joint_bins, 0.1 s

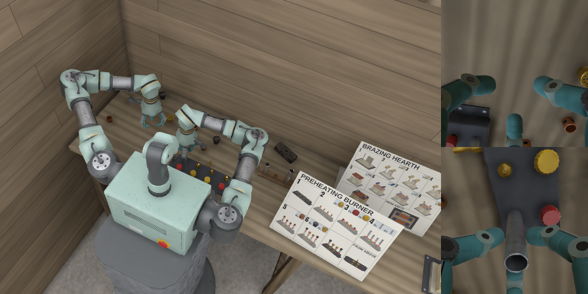R joints 85 -1 -88 99 -131 112 104, 390 101 968, -1 1 -100, -76 65 1, 27, tips 0 -21 146, 18 11 146, -19 11 146. L joints 105 57 -110 114 -115 95 66, 445 299 990, 0 0 -100, 77 64 0, 44, tips 0 30 146, 26 -15 146, -26 -15 147. Torso joints 404. Base. Camera -393 -288 2232, 56 17 -81, 41 -90 10

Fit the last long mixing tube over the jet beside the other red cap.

128 128 128 128 128 128 128 53 128 128 128 128 128 128 128 128 128 128 128 128 128 128 128 128 78 128 128 128 128 128 128 128 128 128 128 128 128 128
